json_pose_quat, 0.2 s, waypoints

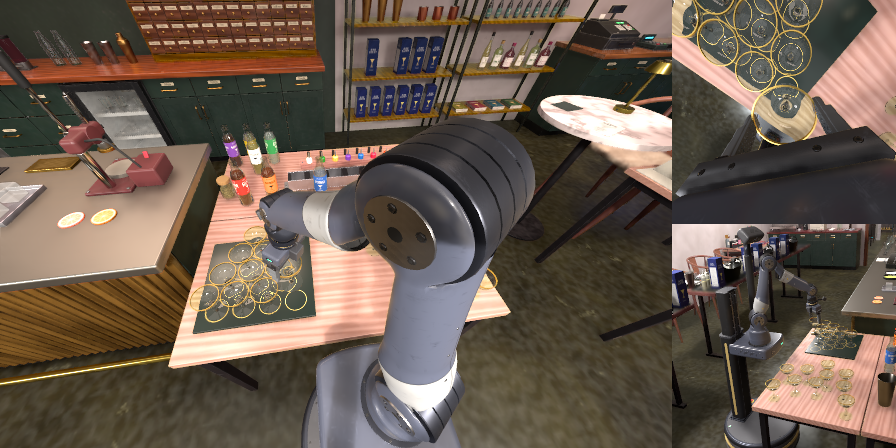R 373 237 236, 7 12 -99, 82 -57 0, 79. Base. Head -7 48. Camera 19 145 777, 66 -8 -74, -12 -99 0
{"arm": {"position": [0.373, 0.237, 0.236], "rotation": [0.034, -0.883, -0.464, -0.061], "gripper": 0.079}, "base": [0.000, 0.000, 0.000], "head": [-0.123, 0.837]}

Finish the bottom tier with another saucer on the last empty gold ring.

{"arm": {"position": [0.373, 0.237, 0.224], "gripper": 0.077}}
